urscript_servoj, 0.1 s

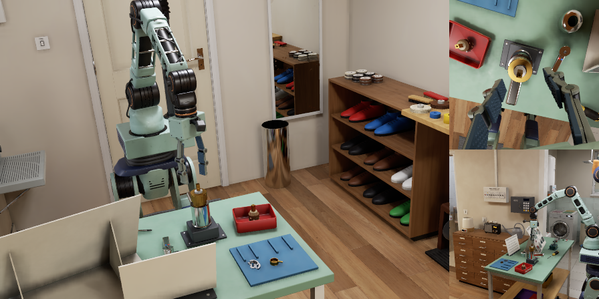R joints -7 26 -3 97 2 55 155, 537 37 225, 3 0 -100, 47 -88 2, 66. Torso joints 443. Base. Camera 1865 -289 838, -88 29 -37, 34 94 -8
servoj([-0.1164, 0.4513, -0.0559, 1.6974, 0.0271, 0.9599, 2.7083])
rq_move(133)
set_torso([0.443])
set_base([0.000, 0.000, 0.0000])

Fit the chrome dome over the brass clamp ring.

servoj([-0.0714, 0.3976, -0.0110, 1.7827, -0.0190, 0.8709, 2.4501])
rq_move(126)
set_base([0.000, 0.000, 0.0002])
